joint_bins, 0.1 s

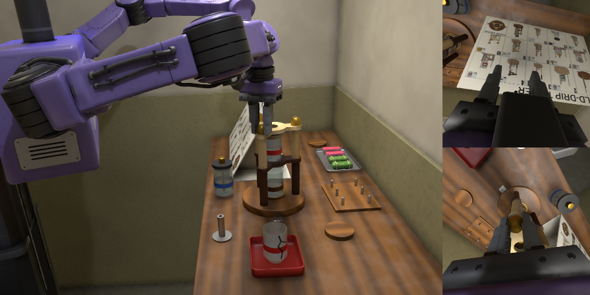R joints 105 25 77 90 73 101 169, 517 -63 237, 0 0 -100, -67 74 0, 23. L joints 126 35 52 75 90 101 -21, 591 255 313, 0 0 -100, 31 95 0, 50. Torso joints 753. Camera 173 -906 541, 25 90 -36, 95 -29 -7

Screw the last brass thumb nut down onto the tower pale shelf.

130 128 125 128 131 126 85 99 128 128 128 128 128 128 128 135 128
